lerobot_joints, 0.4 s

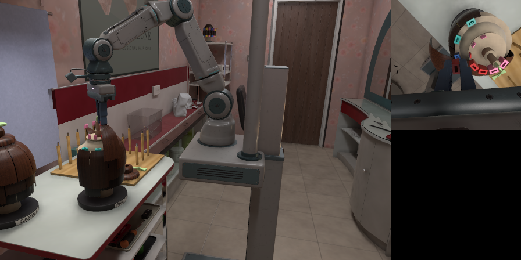R joints -1 22 50 107 -20 60 8, 407 297 1124, 1 0 -100, 78 -63 1, 12. Torso joints 597. Base. Camera -76 1142 1355, 19 -94 -27, -98 -20 2
{"j1.pos": -0.8, "j2.pos": 22.0, "j3.pos": 49.7, "j4.pos": 106.7, "j5.pos": -20.0, "j6.pos": 59.9, "j7.pos": 7.5, "grip.pos": 11, "t1.pos": 597.4, "forward.pos": 0.0, "left.pos": 0.0, "turn_left.pos": 0.0}

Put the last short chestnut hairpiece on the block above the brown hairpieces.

{"j1.pos": 1.0, "j2.pos": 24.0, "j3.pos": 47.9, "j4.pos": 108.2, "j5.pos": -21.4, "j6.pos": 56.8, "j7.pos": 5.6, "grip.pos": 6, "t1.pos": 597.4, "forward.pos": 0.0, "left.pos": 0.0, "turn_left.pos": 0.0}
